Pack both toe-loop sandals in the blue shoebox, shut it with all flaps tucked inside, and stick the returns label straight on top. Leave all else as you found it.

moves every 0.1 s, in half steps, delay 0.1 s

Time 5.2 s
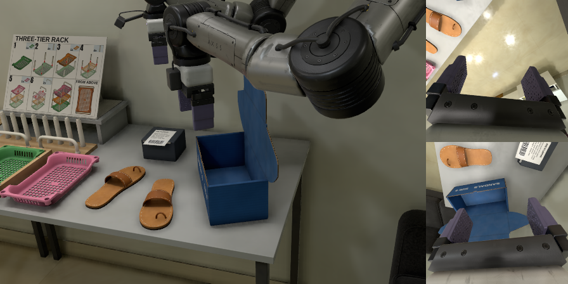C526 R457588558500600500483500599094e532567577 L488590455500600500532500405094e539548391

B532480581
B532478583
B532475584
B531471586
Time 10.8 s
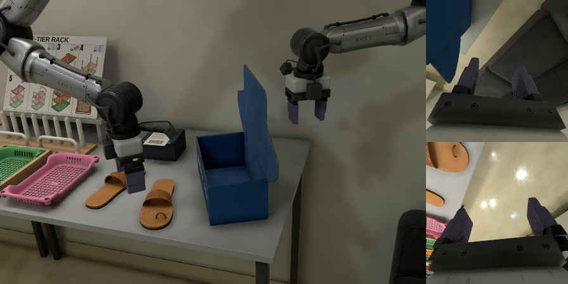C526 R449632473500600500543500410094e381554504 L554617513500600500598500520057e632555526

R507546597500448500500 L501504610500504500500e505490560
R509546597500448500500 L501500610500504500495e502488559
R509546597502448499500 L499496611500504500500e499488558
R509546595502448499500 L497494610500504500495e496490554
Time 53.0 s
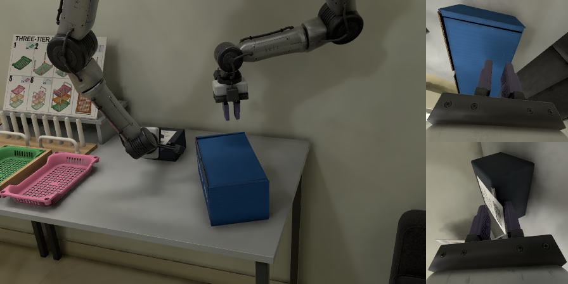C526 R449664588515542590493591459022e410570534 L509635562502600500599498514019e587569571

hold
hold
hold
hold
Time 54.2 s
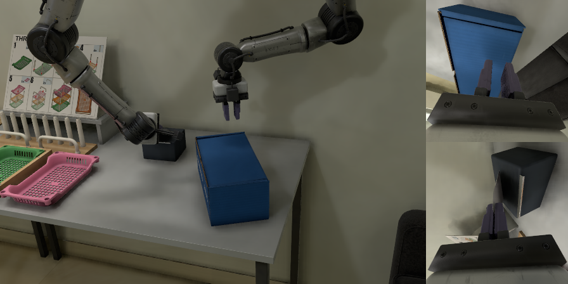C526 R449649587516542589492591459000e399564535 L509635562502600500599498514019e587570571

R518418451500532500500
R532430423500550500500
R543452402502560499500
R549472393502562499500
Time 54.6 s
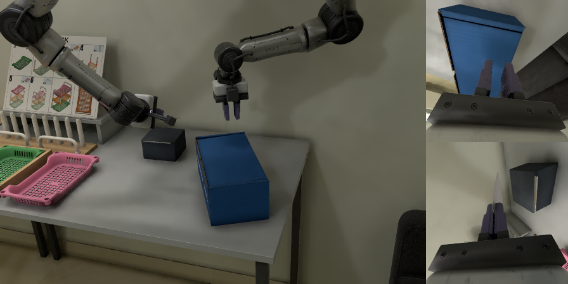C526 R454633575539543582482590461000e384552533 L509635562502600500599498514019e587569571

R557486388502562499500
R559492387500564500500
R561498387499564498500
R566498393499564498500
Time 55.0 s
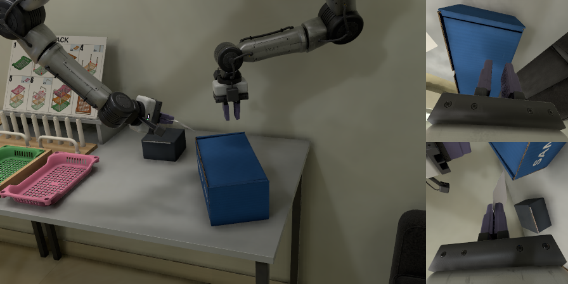C526 R465630552570543557467590473000e381548533 L509635562502600500599498514019e587569571

R579504408500560500500
R595508428500554500500
R606514458500542500500
R607518483500532500500
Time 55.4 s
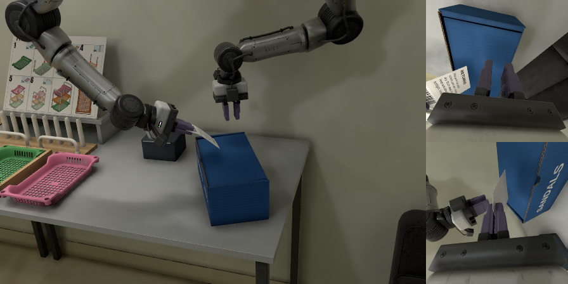C526 R486631534588542522459591490000e391554542 L509635562502600500599498514019e587569571

R589516500500520500500e563536526
R564512507500512500500e545526513
R532508506e524512506
hold
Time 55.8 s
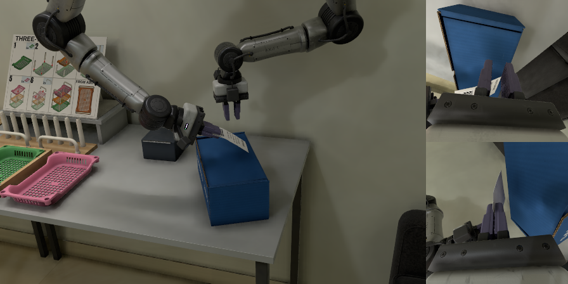C526 R500634534590542513458591494000e400559546 L509635562502600500599498514019e587569571

hold
hold
R499516503 L503512480
R497534503 L507524459e502516471
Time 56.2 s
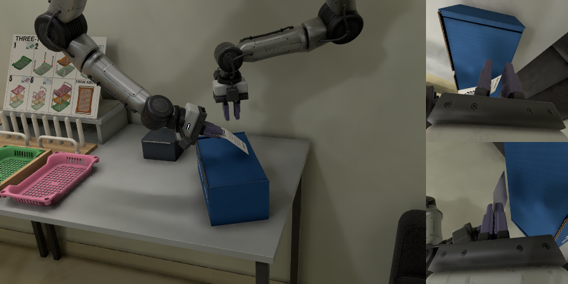C526 R500634535590542513458591494000e401560546 L509635562502600500599498514019e587569571

R491544499 L508530444e504520463
R483544495500502500500 L509532443
R482542498 L507534442
R485540499 L508534444
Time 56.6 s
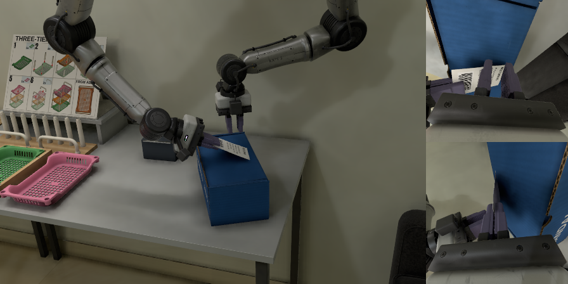C526 R498643534590542512458591494000e406562548 L511641550502600500599498514019e587573565

R489536498 L508534446
R491530499 L507536455
R496518499 L503536467
L501532480
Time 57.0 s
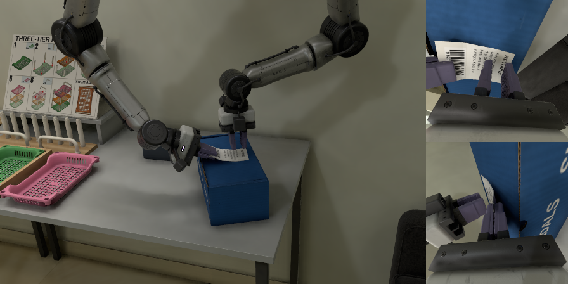C526 R496650534590542512458591495000e410564548 L512649540502600500599498514019e586576558

L502528487e497508480
R500500500 L502524489
L502516493
hold
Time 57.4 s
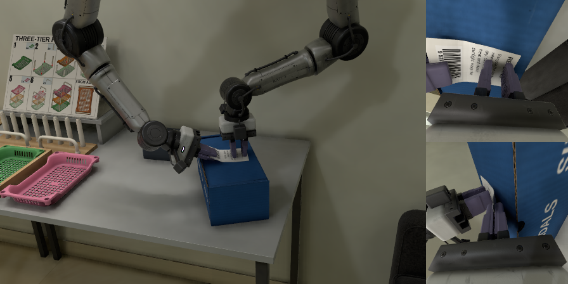C526 R496651534590542512458591495001e411565548 L513653538502600500599497514019e585577555

hold
R503492501
R504486501497500499513
hold
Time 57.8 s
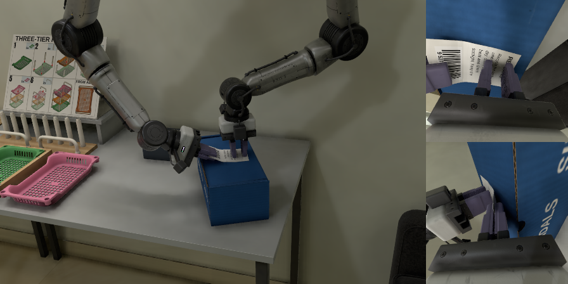C526 R496650534590542512458591496001e410565547 L513653538503600500599497514019e585577555

R504494501
hold
hold
hold
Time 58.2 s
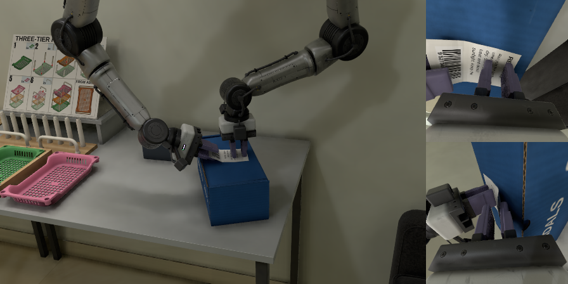C526 R496649535590542512459591495014e410564548 L512653538502600501599498514019e585577555

R497500497
R476496494
R455492488500500500508
R445482471
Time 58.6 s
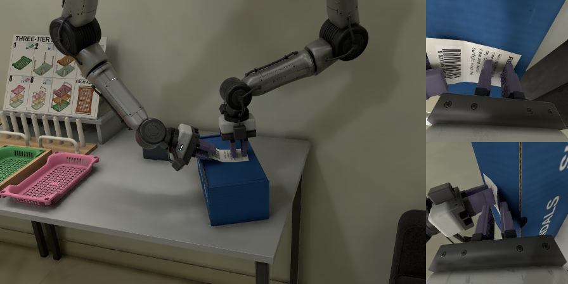C526 R493649534590542512459591495014e409564548 L512653538502600501599498514019e585577555

R449476448500500500526
R465468421
R484460402500500500534
R494458394e457500433
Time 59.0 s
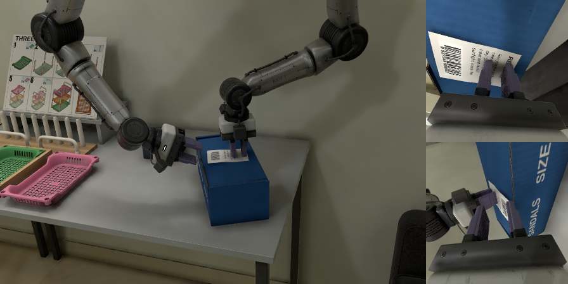C526 R484643522590542512458591495037e399560543 L512653538502600501599498514019e585577555

R495460398500500500525
R496468417
R495476440 L502512493
R497486469 L493500492
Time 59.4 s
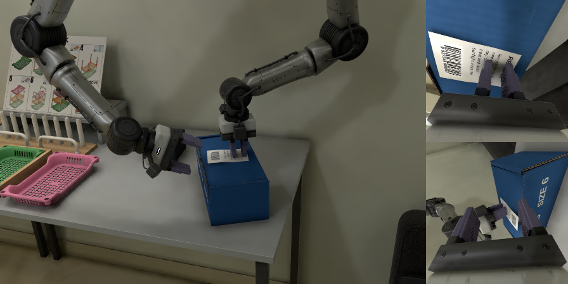C526 R484635503590542512458591495066e392560530 L512653538502600501599498514019e585577555

R500494487 L482486492
L461482491
L447490496
L445506494
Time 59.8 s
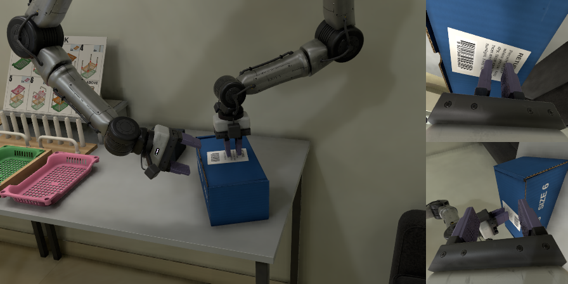C526 R483634500590542512458591495066e391560528 L507651536502600500599498514019e582578555

L456516495
L473522497
L489524498
L497516499
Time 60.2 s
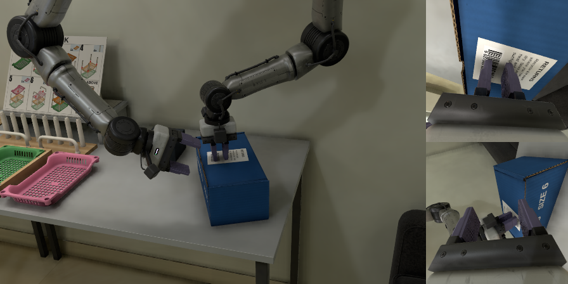C526 R483634500590542512458591495066e391560528 L499654535503600500599497514020e573580553

L497516499
hold
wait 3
R496500499
hold
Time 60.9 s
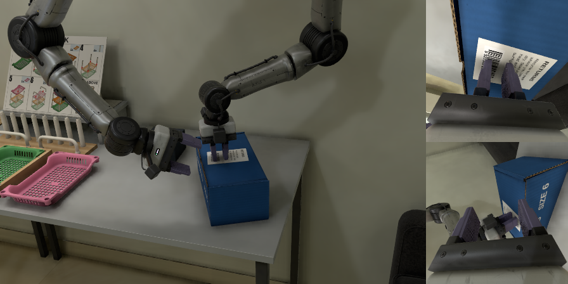C526 R484634500590542512458591495066e391560528 L499654535504600501599496514020e572580553

hold
hold
R497498499498500501528 L497494499499500504509e509500495
L497472503499500504527e515498501
R497500499500500500500 L497446516
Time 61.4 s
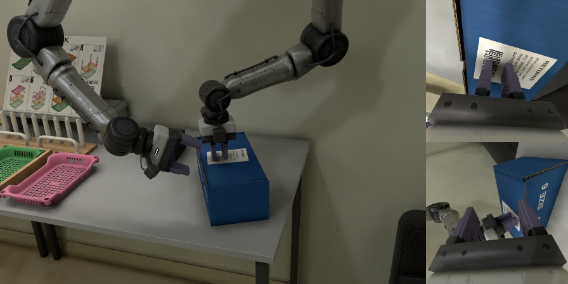C526 R483634500590542512458591494066e391560528 L499652535503600500599497514019e572580553

L497430533500500500540
L493428551500500500540
R500500500 L491434565500500500540
L492438571500500500540e505480543
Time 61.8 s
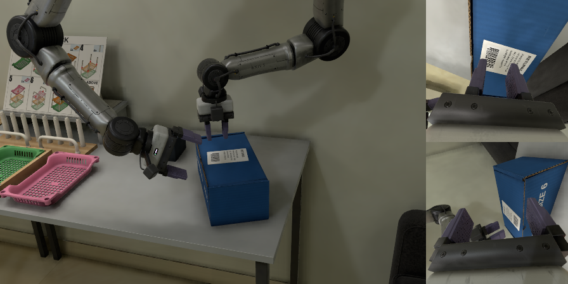C526 R483634500590542512458591494094e391560528 L497638543502600500599498514039e575578559

L490440567500500500540e502482540
L494452553500500500540e499484532
L497468539500500500532
L499484520
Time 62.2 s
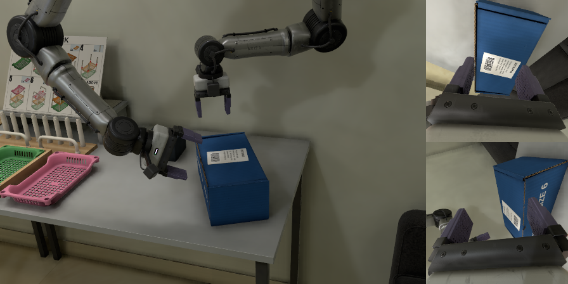C526 R483634500590542512458591494094e391560528 L496627556502600500599498514075e575574568

hold
hold
hold
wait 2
R502500499
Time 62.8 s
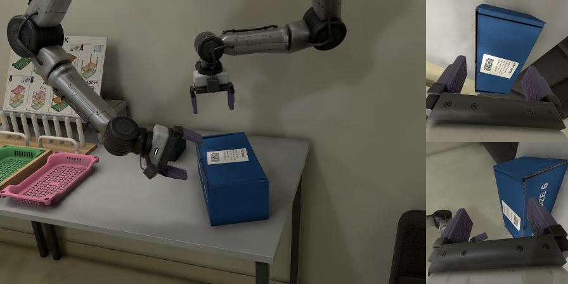C526 R483634500590542512458591494094e391560528 L496626557502600500599498514094e575573569

R503502501
hold
hold
hold
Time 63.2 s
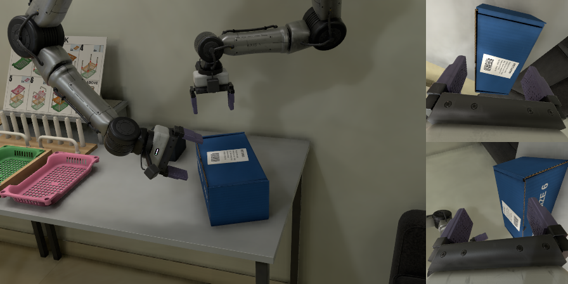C526 R483634500590542512458591494094e391560528 L496626557502600500599498514094e575573569

hold
hold
hold
hold
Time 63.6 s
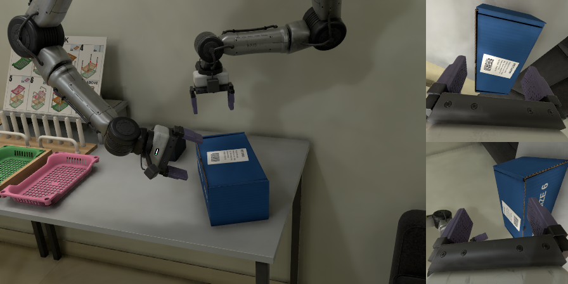C526 R483634500590542512458591494094e391560528 L496626557502600500599498514094e575573569

hold
hold
hold
hold
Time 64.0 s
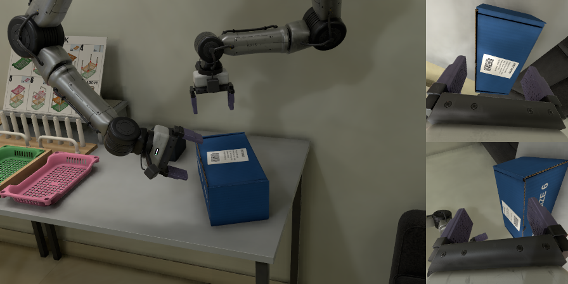C526 R483634500590542512458591494094e391560528 L496626557502600500599498514094e575573569

done
